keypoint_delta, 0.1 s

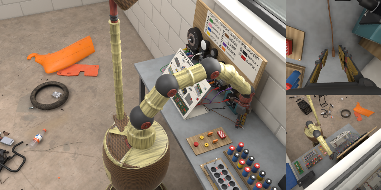R 645 1458 1149, 6 99 -8, 70 1 71, 40. Base. Camera 1483, 1 72 69, 100 -1 0

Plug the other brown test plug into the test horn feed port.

R499507500510501510491500490 B500500500
